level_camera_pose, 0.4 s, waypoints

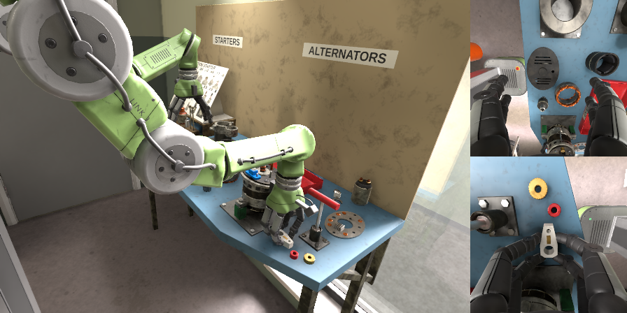R 138 477 540, 1 100 -1, -82 0 -58, 17, tips 19 -16 146, 18 17 146, -18 13 145, -18 -12 145. L -148 307 908, 0 100 0, 82 0 58, 126, tips 18 74 147, 18 -73 147, -18 -74 147, -18 74 147. Base. Camera 500, 2 43 90, 100 -4 0
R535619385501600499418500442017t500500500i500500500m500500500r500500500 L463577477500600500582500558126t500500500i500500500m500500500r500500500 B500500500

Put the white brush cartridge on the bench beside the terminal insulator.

R535621385501600499418500442003t499515494i501478491m501484494r501515494 L463577477499600500582500558126t500501500i500501500 B501500500
